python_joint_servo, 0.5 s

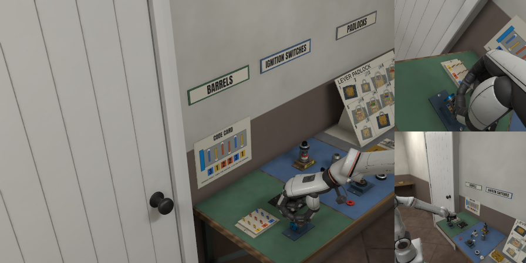R joints -1 -8 130 49 39 -96, 533 142 45, 13 11 -98, 72 67 17, 0, tips 24 57 154, 27 75 157, 9 62 97, -14 58 86, -31 57 78. Torso joints 338. Base. Camera -526 939 1144, 79 -36 -49, -45 -89 -8
arm.servo_j([-0.021, -0.146, 2.275, 0.859, 0.689, -1.673])
arm.gripper.move(0.000)
arm.move_thumb(0.024, 0.057, 0.154)
arm.move_index(0.027, 0.075, 0.157)
arm.move_middle(0.009, 0.062, 0.097)
arm.move_ring(-0.014, 0.058, 0.086)
arm.move_little(-0.031, 0.057, 0.078)
torso.move(0.338)
base.move(0.000, 0.000, 0.000)

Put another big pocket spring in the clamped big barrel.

arm.servo_j([-0.022, -0.140, 2.283, 0.879, 0.680, -1.692])
arm.move_thumb(0.024, 0.059, 0.153)
arm.move_index(0.028, 0.073, 0.155)
arm.move_ring(-0.014, 0.058, 0.087)
arm.move_little(-0.030, 0.057, 0.078)
